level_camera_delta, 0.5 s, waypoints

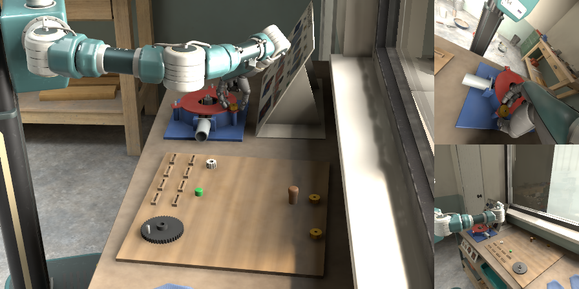R 24 833 1778, -2 100 1, -90 -3 44, 31, tips 15 24 124, 24 70 125, 6 69 125, -10 40 66, -21 39 60. Base. Camera 906, -1 47 88, 100 3 0

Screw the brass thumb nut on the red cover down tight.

R500499499499475499487t500504500i500490500m500494499r500500500l500500500 B500500500
